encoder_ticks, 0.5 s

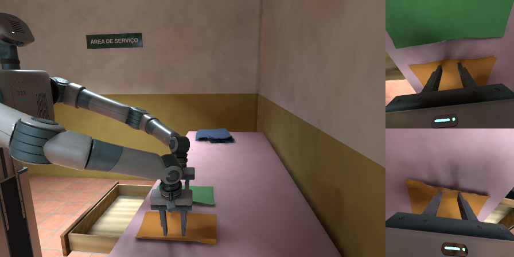R joints 79 26 -104 58 -75 62 -66, 744 -192 851, -2 24 -97, -100 -6 0, 51. L joints 70 6 -84 53 -95 67 -43, 731 -47 846, 1 -32 -95, 100 6 -1, 50. Torso joints 793. Base. Camera 899 -905 1371, -12 97 -22, 99 12 -2
2951,2342,862,2708,1197,2759,1295,51,2841,2121,1088,2647,965,2807,1554,50,793,0,0,2048

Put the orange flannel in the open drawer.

2947,2338,860,2703,1191,2754,1290,48,2840,2123,1085,2652,956,2797,1563,50,793,0,0,2048
